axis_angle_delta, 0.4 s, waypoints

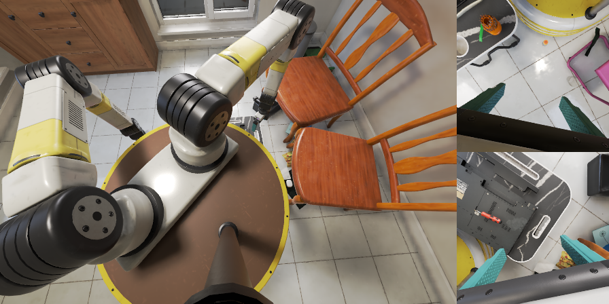R 90 -598 486, 0 0 -100, 0 -100 0, 110. L 511 -30 464, 0 0 -100, 0 100 0, 110. Camera -101 -46 1375, 23 -28 -93, -77 -64 0

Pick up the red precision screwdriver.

right position: 0.2 0.4 -0.4; rotation: 0.01 0.02 -1.00 5.0; gripper: 7.0
